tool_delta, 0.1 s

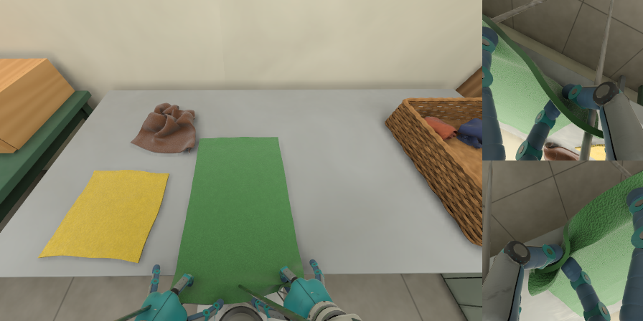R 97 456 2, -19 90 39, -41 -43 80, 3, tips 0 -10 121, 75 0 122, 0 7 120, -76 0 122. L -114 459 -5, 20 85 50, -34 53 -78, 2, tips 0 9 121, 75 0 121, 0 -6 120, -83 0 119. Base. Head 0 54. Camera 485, 0 81 58, 100 0 0

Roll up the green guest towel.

R500503493508497504497t500519487i501500500m500474479r500500500 L498494496488497495498t500480485i500500500m500528476r498500499 B500500500
